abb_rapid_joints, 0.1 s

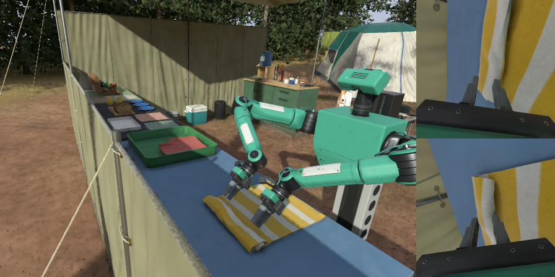R joints 105 31 -121 106 -138 58 8, 704 -134 63, 74 0 -67, -67 1 -74, 27. L joints 105 20 -121 100 45 -61 11, 710 64 61, 74 1 -67, -67 1 -74, 28. Torso joints 504. Base. Camera 1278 626 670, -49 -80 -34, -86 51 3
T_ROB_R: MoveAbsJ [104.6,31.2,-120.9,105.9,-138.0,58.5,7.6], vmax, fine, tool0;
T_ROB_R: g_MoveTo 27.5;
T_ROB_L: MoveAbsJ [104.7,20.3,-121.2,100.4,45.1,-61.1,11.2], vmax, fine, tool0;
T_ROB_L: g_MoveTo 27.6;
Set_torso [504.2];
Set_base [0.0,0.0,0.0];

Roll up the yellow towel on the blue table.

T_ROB_R: MoveAbsJ [107.6,29.8,-120.5,101.3,-121.1,56.3,-3.6], vmax, fine, tool0;
T_ROB_R: g_MoveTo 33.5;
T_ROB_L: MoveAbsJ [107.3,19.5,-120.4,95.5,61.4,-58.0,-0.4], vmax, fine, tool0;
T_ROB_L: g_MoveTo 33.7;
Set_base [-0.1,0.2,0.0];
